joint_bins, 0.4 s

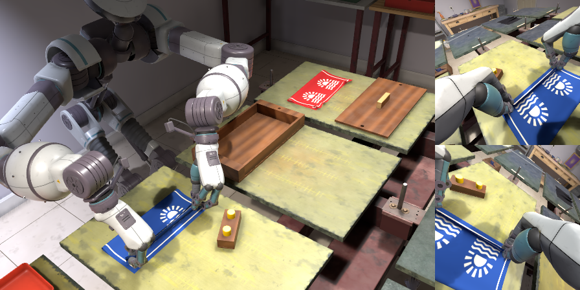R joints 114 67 -62 80 77 -80 11, 811 -569 33, -21 0 -98, 98 0 -21, 0, tips 20 48 154, 29 61 154, 5 60 154. L joints 126 -2 -80 67 73 -68 57, 818 -346 37, -24 -24 -94, -93 34 15, 0, tips 21 -48 155, 31 -62 155, 6 -61 155. Torso joints 268. Base. Camera 1456 -950 863, -54 60 -59, 77 63 -7

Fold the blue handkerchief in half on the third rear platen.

128 128 128 128 128 128 128 29 127 104 132 128 150 131 128 150 131 128 128 128 128 128 128 128 23 126 153 131 128 105 131 128 112 130 128 128 128 128
